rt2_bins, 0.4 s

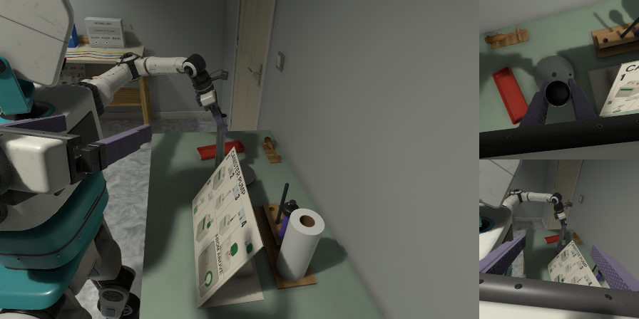R 284 -136 572, 17 94 -30, 99 -16 6, 128. L 456 433 272, 43 5 -90, 12 -99 0, 36. Base. Camera 474 -481 784, 5 81 -58, 100 0 9

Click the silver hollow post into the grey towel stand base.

0 128 128 128 128 128 128 0 140 134 127 128 128 128 255 128 128 128
